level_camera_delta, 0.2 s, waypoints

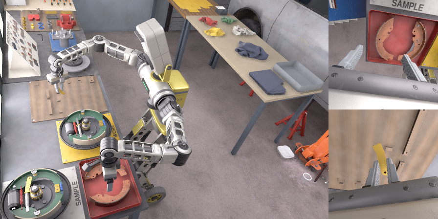R -453 1082 1203, -1 100 0, -67 0 -74, 17. L -62 959 561, 0 100 0, -31 0 95, 90. Base. Camera 1165, 13 68 72, 98 -18 0

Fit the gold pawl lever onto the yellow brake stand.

R532483458500514499483 L500500500 B500500500
